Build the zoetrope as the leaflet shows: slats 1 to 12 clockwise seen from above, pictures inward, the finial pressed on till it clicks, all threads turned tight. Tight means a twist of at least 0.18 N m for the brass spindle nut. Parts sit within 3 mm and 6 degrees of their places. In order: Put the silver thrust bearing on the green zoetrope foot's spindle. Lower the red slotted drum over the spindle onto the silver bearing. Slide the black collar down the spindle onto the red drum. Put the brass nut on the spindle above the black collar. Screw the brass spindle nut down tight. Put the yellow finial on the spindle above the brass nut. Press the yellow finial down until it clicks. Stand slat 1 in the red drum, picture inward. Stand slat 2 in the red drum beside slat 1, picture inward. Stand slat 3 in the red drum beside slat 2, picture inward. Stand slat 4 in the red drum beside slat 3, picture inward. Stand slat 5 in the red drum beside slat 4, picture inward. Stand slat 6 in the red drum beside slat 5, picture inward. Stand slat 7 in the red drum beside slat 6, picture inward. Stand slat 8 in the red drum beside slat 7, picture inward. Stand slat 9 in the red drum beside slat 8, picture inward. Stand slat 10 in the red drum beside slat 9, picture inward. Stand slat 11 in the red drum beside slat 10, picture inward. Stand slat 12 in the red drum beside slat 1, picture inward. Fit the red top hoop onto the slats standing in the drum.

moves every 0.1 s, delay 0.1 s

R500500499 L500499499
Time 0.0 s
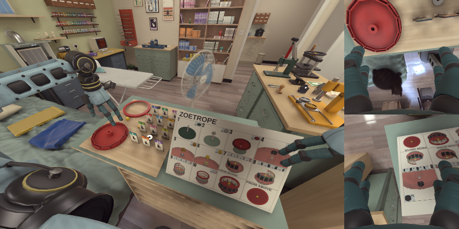C539 R591570284500600500412500547112t519434631i519566631m481566631r481434631e618529213 L428581347500600500588500453112t519566631i519434631m481434631r481566631e388536282 E528540

R500498499 L500497499
R500493499e500493500 L500492499e500493501
R500485498e500485500 L500485498e500485500
R500476498e500477500 L500476498e500477501
R500468498e500472501 L500469498e500473501
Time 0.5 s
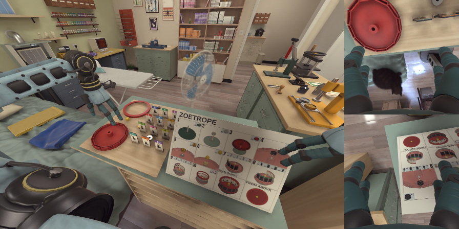C539 R591570284500600500412500547112t519434631i519566631m481566631r481434631e618529213 L428580347500600500588500453112t519566631i519434631m481434631r481566631e388536282 E528540

R500465498e499469501 L500464498e500471502
R500466499e499469501 L500466499e500471502
R500468499e499470501 L500468499e500471502
R500470499e500471501 L500470499e500472501
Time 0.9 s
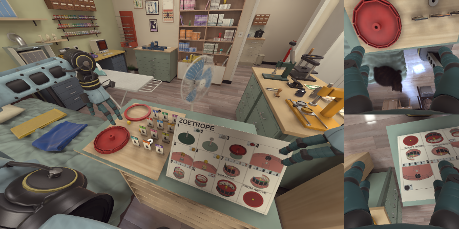C539 R591569284500600500412500547112t519434631i519566631m481566631r481434631e618528213 L428579347500600500588500453112t519566631i519434631m481434631r481566631e388536282 E528540

R500470499e500471500 L500470499e500471501
R501471499e500471500 L500471498e500471501
R501471498e500470500 L501470498e500471501
R500470498e500470500 L501469498e500471501
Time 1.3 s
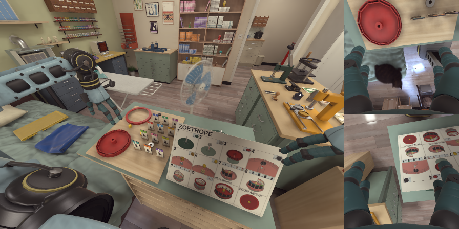C539 R591569284500600500412500547112t519434631i519566631m481566631r481434631e618528213 L428579347500600500588500453112t519566631i519434631m481434631r481566631e388536282 E528540

R500470498e500470500 L500469499e500471501
R500470499e500470501 L500470499e500471501
R500474499e501471500 L500474499e500470500
R500481499e501476500 L500480499e500474500
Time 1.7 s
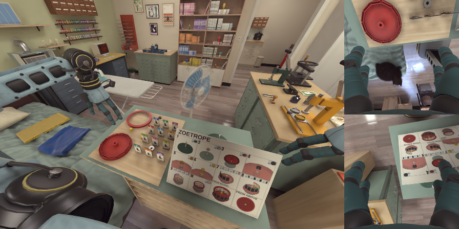C539 R591569284500600500412500547112t519434631i519566631m481566631r481434631e618528213 L428579347500600500588500453112t519566631i519434631m481434631r481566631e388536282 E528540

R500489498
hold
hold
hold
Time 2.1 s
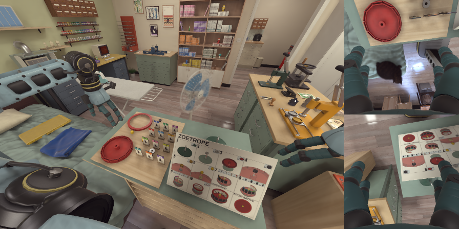C539 R591571284500600500412500547112t519434631i519566631m481566631r481434631e618529213 L428581347500600500588500453112t519566631i519434631m481434631r481566631e388536282 E528540

L500499498
B501499495
B504496483
B507492467
B509488452
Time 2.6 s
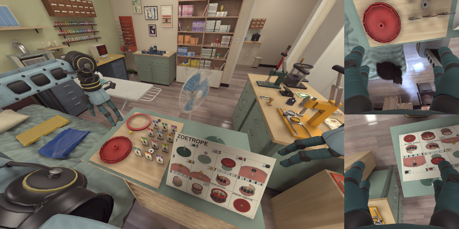C539 R591570284500600500412500547112t519434631i519566631m481566631r481434631e619529213 L428581347500600500588500453112t519566631i519434631m481434631r481566631e389536282 E528540

R505501499 B511485440
B514483432
B515482427
B514482426
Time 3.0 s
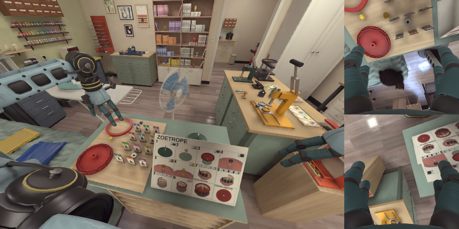C539 R592571283500600500412500547112t519434631i519566631m481566631r481434631e618529213 L428581346500600500588500453112t519566631i519434631m481434631r481566631e388536282 E528540

B513482430
B512484437
B511487447
B508490459
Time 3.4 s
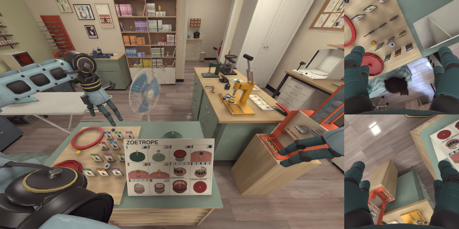C539 R591571283500600500412500547112t519434631i519566631m481566631r481434631e617529213 L428581346500600500588500453112t519566631i519434631m481434631r481566631e388536281 E528540

B505494475
hold
hold
L497500499
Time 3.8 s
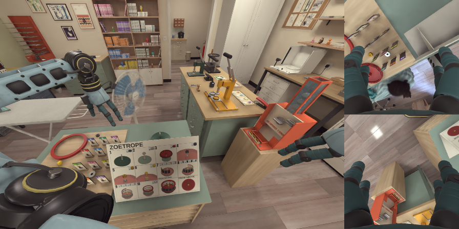C539 R591571283500600500412500547112t519434631i519566631m481566631r481434631e617529213 L428581346500600500588500453112t519566631i519434631m481434631r481566631e387536281 E528540

hold
hold
hold
hold
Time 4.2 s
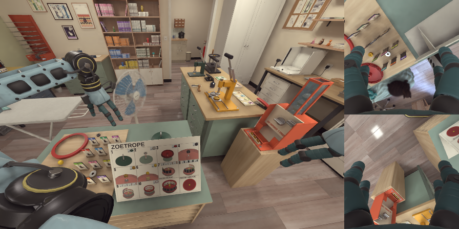C539 R591571284500600500412500547112t519434631i519566631m481566631r481434631e618529213 L428581347500600500588500453112t519566631i519434631m481434631r481566631e388536282 E528540

hold
hold
E504502
E524512
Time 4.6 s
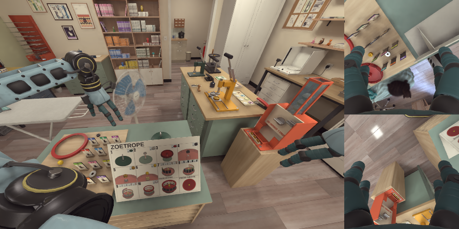C539 R591571284500600500412500547112t519434631i519566631m481566631r481434631e618529213 L428581347500600500588500453112t519566631i519434631m481434631r481566631e388536282 E528540

E555526
E586541
E603548
E597546
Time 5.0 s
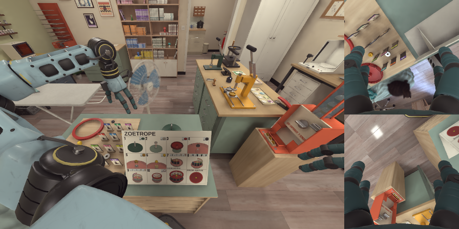C544 R599569268500600500421500562112t519434631i519566631m481566631r481434631e613527194 L449579358500600500579500438112t519566631i519434631m481434631r481566631e399534301 E538544

E570533
hold
hold
hold
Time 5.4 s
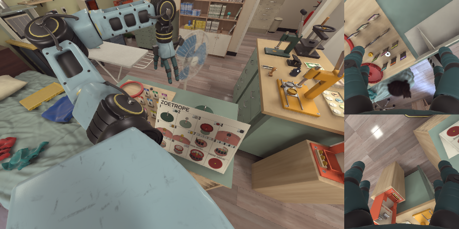C553 R606566235500600500446500584112t519434631i519566631m481566631r481434631e595524160 L495576370500600500553500415112t519566631i519434631m481434631r481566631e429531333 E558553

hold
hold
hold
L494506504500498500500t500498500i500503500m500503500r500497500
L488513511500496500500t500488500i500512500m500512500r500488500
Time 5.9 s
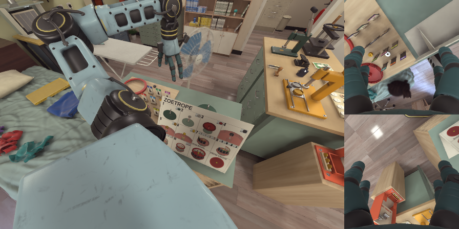C553 R606566233500600500448500585112t519434631i519566631m481566631r481434631e594524159 L498576370500600500552500415112t519566631i519434631m481434631r481566631e431531335 E559554

L479525521500493500500t500488500i500512500m500512500r500488500
L472534529500491500500t500489500i500511500m500511500r500489500
L465541533501489500500t500489500i500511500m500511500r500489500
L460545534501488500500t500489500i500511500m500511500r500489500
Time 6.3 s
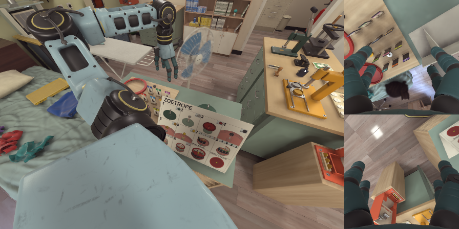C553 R606566233500600500448500585112t519434631i519566631m481566631r481434631e594524159 L492584377500600499558499418089t519552631i519447631m481447631r481553631e429530333 E559554

L456547528501486500500t500489500i500511500m500511500r500489500
L452548521501484500500t500489500i500511500m500511500r500489500
L449549510501483501500t500489500i500511500m500511500r500489500
L448549501501482501500t500489500i500511500m500511500r500489500
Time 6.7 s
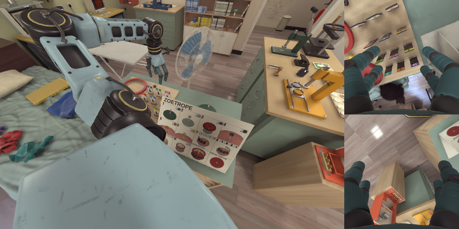C553 R606566233500600500448500585112t519434631i519566631m481566631r481434631e594524159 L477600386500600499571499430059t519536631i519461631m481461631r481539631e427528330 E559554

L449549491501482501500t500495500i500511500m500511500r500488500
L451549482501482500500t500495500i500505500m500505500r500495500
L455548472501484500500t500496500i500505500m500505500r500495500
L459548465501485500500t500492499i500509498m500509498r500491498
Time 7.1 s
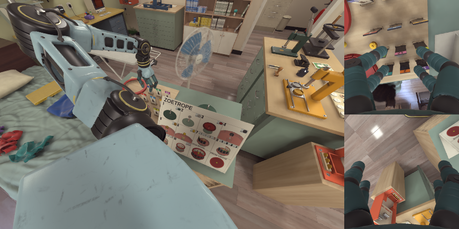C553 R606566233500600500448500585112t519434631i519566631m481566631r481434631e594524159 L464614384500600499582499442044t519530631i519470632m481470632r481530632e425527327 E559554

L464545459501487500500t500498499i500502499m500502499r500498499e491493484
L469542458500488500500i500501500m500501500
L476534463500490500500t500502500
L482526471500493500500
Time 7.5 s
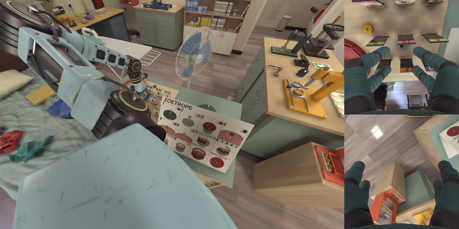C553 R607566233500600500448500585112t519434631i519566631m481566631r481434631e594524159 L453628372500600500589500454036t519526631i519474631m481474631r481527631e422524323 E559554

L489516481
L494508489500498500500
hold
hold
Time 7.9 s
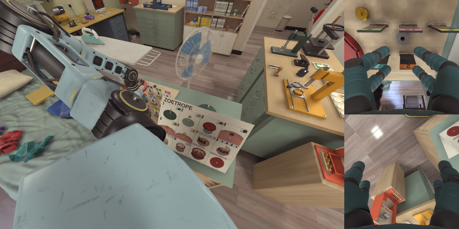C553 R607566233500600500448500585112t519434631i519566631m481566631r481434631e594524159 L450634367500600500591500459037t519527631i519473631m481473631r481527631e422523321 E559554

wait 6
L499499498
hold
hold
hold
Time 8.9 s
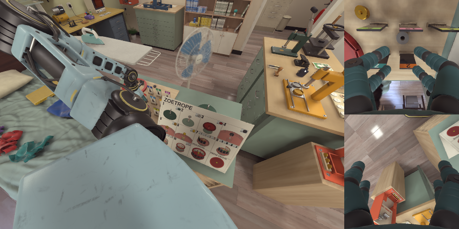C553 R607566233500600500448500585112t519434631i519566631m481566631r481434631e594524159 L449634366500600500591500459037t519527631i519473631m481473631r481527631e422523321 E559554

L500499499
hold
L500504499
L500513500
L501528500
L502543501
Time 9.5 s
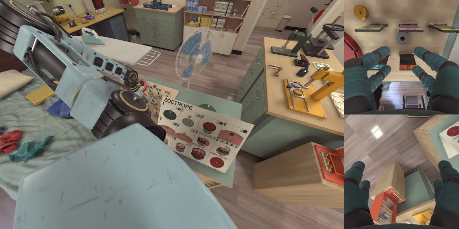C553 R607566233500600500448500585112t519434631i519566631m481566631r481434631e594524159 L450636367500600500591500459037t519527631i519473631m481473631r481527631e422524322 E559554

L503553501
L502555501
L502548500
L501537499
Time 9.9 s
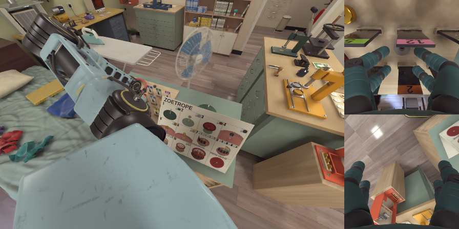C553 R607566233500600500448500585112t519434631i519566631m481566631r481434631e594524159 L450651367500600499591499459037t519527631i519473631m481473631r481527631e426532330 E559554

L500524499
hold
hold
hold
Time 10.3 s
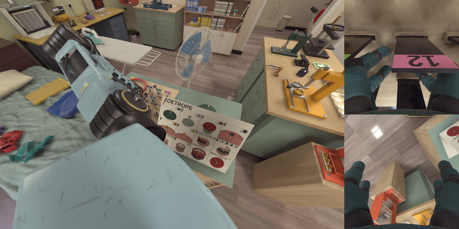C553 R607566233500600500448500585112t519434631i519566631m481566631r481434631e594524159 L451659367500600500591500459037t519527631i519473631m481473631r481527631e429538335 E559554

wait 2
L500500499
L500501499
L500503499
L500504499
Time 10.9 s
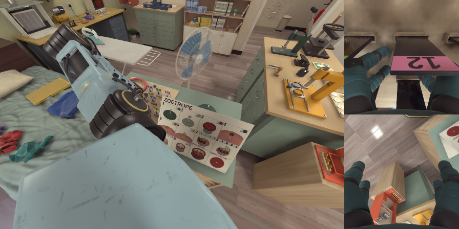C553 R607566233500600500448500585112t519434631i519566631m481566631r481434631e594524159 L451660367500600500591500459037t519527631i519473631m481473631r481527631e429538336 E559554

L500504499
L500504499
L500499499i500499500m500499500
hold
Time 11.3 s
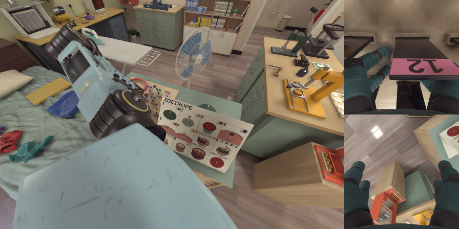C553 R607566233500600500448500585112t519434631i519566631m481566631r481434631e594524159 L451661368500600500591500459037t519527631i519474631m481474631r481527631e430539337 E559554

hold
hold
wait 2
Lt500496500i500505500m500505500r500496500
hold
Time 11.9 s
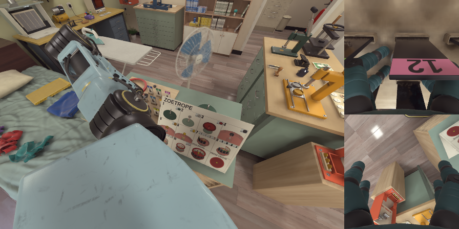C553 R607566233500600500448500585112t519434631i519566631m481566631r481434631e594524159 L451660367500600500591500459037t519527631i519473631m481473631r481527631e430539336 E559554

Lt500496500i500505500m500505500
Lt500496500i500505500m500505500r500496500
Lt500496500i500505500m500505500
Lt500496500i500505500m500505500r500496500
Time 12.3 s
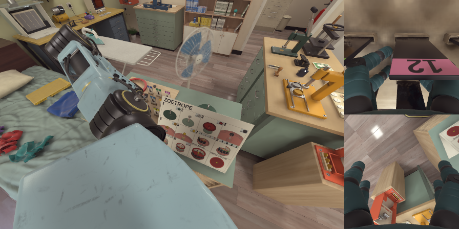C553 R607566233500600500448500585112t519434631i519566631m481566631r481434631e594524159 L451660367500600500591500459026t519521631i519479631m481479631r481523631e430539336 E559554

Lt500496500i500505500m500505500r500496500
Lt500496500i500505500m500505500
Lt500496500i500505500m500505500r500496501
Lt500496500i500505500m500505500r500496501
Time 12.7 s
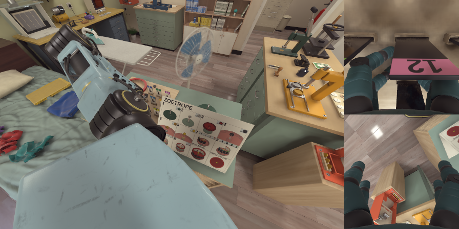C553 R607566233500600500448500585112t519434631i519566631m481566631r481434631e594524159 L451660367500600500591500459017t519517631i519484631m481484631r481519630e430539336 E559554

Lt500501500i500501500m500501500r500496500
Lt500501500m500499500r500495500
Lt500499500i500502500m500501500r500499500
Lt500495499i500507498m500507498r500494498
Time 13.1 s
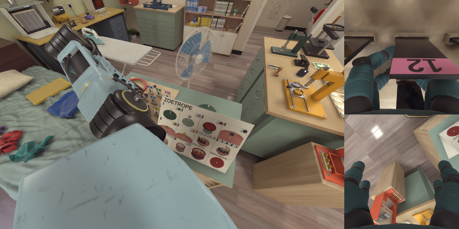C553 R607566233500600500448500585112t519434631i519566631m481566631r481434631e594524159 L451660367500600500591500459015t519517631i519485632m481486631r481515631e430539336 E559554

Lt500492498i500512496m500512496r500490496
Lt500493497i500512495m500512495r500489495
hold
hold
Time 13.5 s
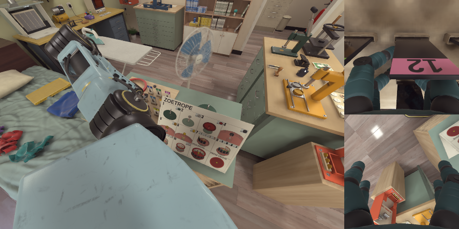C553 R607566233500600500448500585112t519434631i519566631m481566631r481434631e594524159 L451660367500600500591500459011t519514631i519487631m481488631r481514631e430539336 E559554

Lr500490496
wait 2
L499487499
L499473499
L499454499
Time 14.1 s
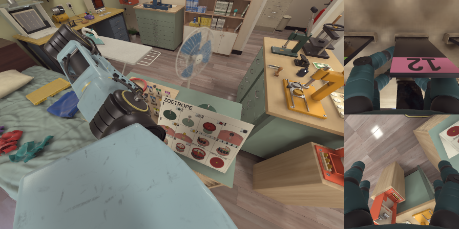C553 R607566233500600500448500585112t519434631i519566631m481566631r481434631e594524159 L451659367500600500591500459010t519514630i519488631m481489631r481514631e429538336 E559554

L500440498
L502433499
L505435501500501500500e486469468
L514448507499503500500
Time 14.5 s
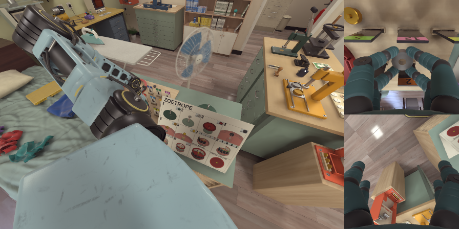C553 R607566233500600500448500585112t519434631i519566631m481566631r481434631e594524159 L451642368500600501591500459010t519514630i519488631m481489631r481514631e425528328 E559554

L525464515499505500500
L540480525499507500500
L552490533500509500500
L562496536500510500500
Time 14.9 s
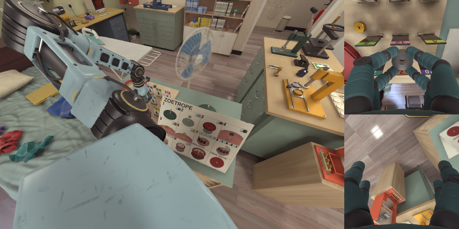C553 R607566233500600500448500585112t519434631i519566631m481566631r481434631e594524159 L459631373500600500589500454010t519514630i519488631m481489631r481514631e424525325 E559554

L568499535500512500500
L572499531500512499500
L574500526501513499500
L576499520501513499500
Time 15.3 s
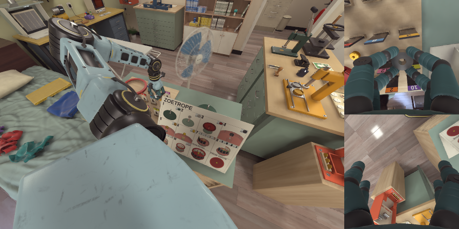C553 R606566233500600500448500585112t519434631i519566631m481566631r481434631e594524159 L479631384500600499583500444010t519514630i519488631m481489631r481514631e431535336 E559554

L578500514501513500500
L579500508501513500500
L580500502501513500500
L580499496501513499500
